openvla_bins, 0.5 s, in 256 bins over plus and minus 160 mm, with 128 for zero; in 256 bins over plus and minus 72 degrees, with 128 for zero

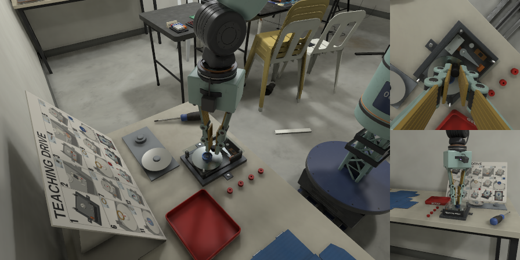R 56 44 695, 2 73 68, 92 25 -30, 16. Base. Camera 1360, -3 -73 -68

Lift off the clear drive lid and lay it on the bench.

145 124 98 128 128 128 0 128 128 128
